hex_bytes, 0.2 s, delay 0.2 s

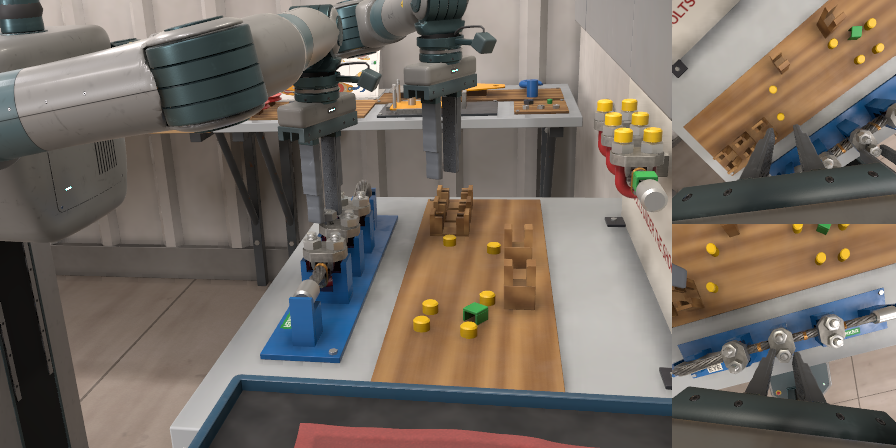R -38 349 1081, 0 100 0, -58 0 -81, 32. L 148 317 1162, 0 100 0, -67 0 -75, 35. Camera 447, -2 33 95, 100 6 0

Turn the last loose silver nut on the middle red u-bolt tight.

8008177FC8047FD29ABFB800801800800800800B9A
